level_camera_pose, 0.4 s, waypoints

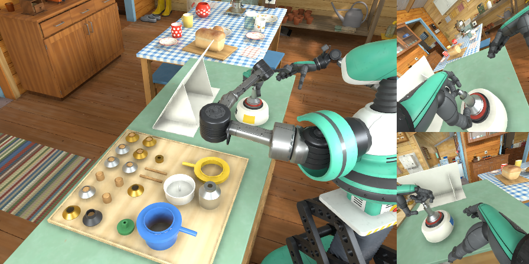R 412 719 1255, -57 65 -50, -68 -3 73, 96, tips 15 -12 123, 21 106 124, 4 106 125, -13 107 122, -28 104 102. L 246 706 1170, 6 98 21, 14 20 -97, 36, tips 15 -12 112, 15 -81 112, 6 -45 81, -10 -40 66, -21 -40 59. Base. Camera 858, 0 63 78, 100 0 0
R603680564443565450432497573096t500500500i500500500m500500500r500500500l500500500 L561677542506598521514520403036t500500500i500500500m500500500r500500500l500500500 B500500500

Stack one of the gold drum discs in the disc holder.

L552669533505598520522519404036t501499499i500500499m500501494l500500499
